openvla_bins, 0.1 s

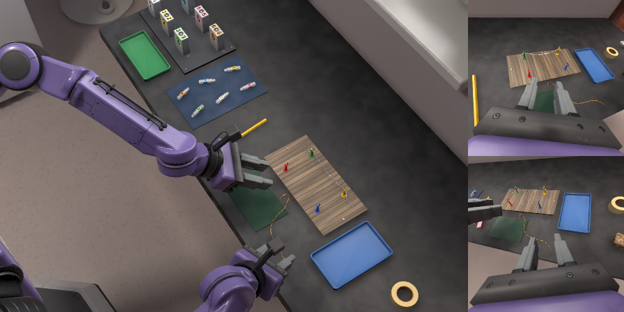R 87 194 1251, 47 -17 87, 79 51 -33, 34. L 61 40 1355, 82 21 53, 12 84 -52, 34. Camera 2010, -3 -53 -85

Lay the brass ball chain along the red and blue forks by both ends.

128 129 130 126 128 129 92 130 130 128 129 126 126 92
